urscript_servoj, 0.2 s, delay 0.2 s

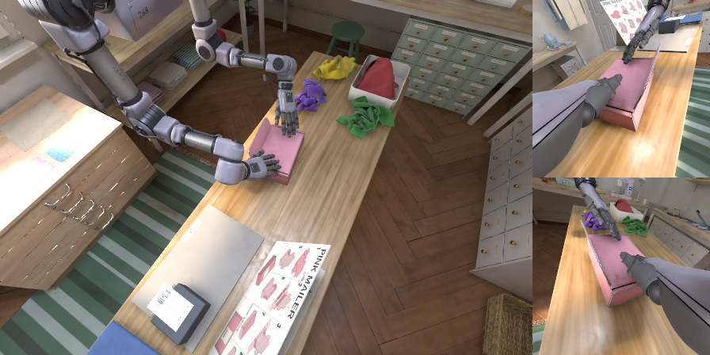R joints 2 -1 94 38 -86 -42, 396 -137 875, -29 21 -93, 64 77 -3, 28, tips 55 104 74, 30 143 97, 5 151 106, -20 146 94, -44 122 86. L joints -2 -2 98 36 -82 -38, 384 131 875, -27 -24 -93, -72 70 3, 29, tips 56 -104 74, 30 -143 97, 5 -154 101, -20 -145 97, -44 -122 85. Torso joints 613. Base. Camera 665 -554 1669, -22 44 -87, 91 41 -2
servoj([0.0352, -0.0137, 1.6364, 0.6643, -1.4954, -0.7375]) # right
rq_move(182) # right
set_thumb([0.055, 0.104, 0.074]) # right
set_index([0.030, 0.143, 0.097]) # right
set_middle([0.005, 0.151, 0.106]) # right
set_ring([-0.020, 0.146, 0.094]) # right
set_little([-0.044, 0.122, 0.086]) # right
servoj([-0.0410, -0.0390, 1.7159, 0.6232, -1.4339, -0.6589]) # left
rq_move(177) # left
set_thumb([0.056, -0.104, 0.074]) # left
set_index([0.030, -0.143, 0.097]) # left
set_middle([0.005, -0.154, 0.101]) # left
set_ring([-0.020, -0.145, 0.097]) # left
set_little([-0.044, -0.122, 0.085]) # left
set_torso([0.613])
set_base([0.000, 0.000, 0.0000])

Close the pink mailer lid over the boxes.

servoj([-0.0053, -0.0445, 1.7628, 0.5980, -1.6196, -0.8160]) # right
rq_move(180) # right
set_thumb([0.056, 0.104, 0.075]) # right
set_index([0.030, 0.143, 0.098]) # right
set_middle([0.005, 0.155, 0.101]) # right
set_ring([-0.020, 0.144, 0.098]) # right
servoj([-0.0393, -0.0394, 1.7142, 0.6208, -1.4374, -0.6557]) # left
set_thumb([0.055, -0.104, 0.074]) # left
set_index([0.030, -0.143, 0.098]) # left
set_middle([0.005, -0.154, 0.102]) # left
set_little([-0.044, -0.122, 0.086]) # left
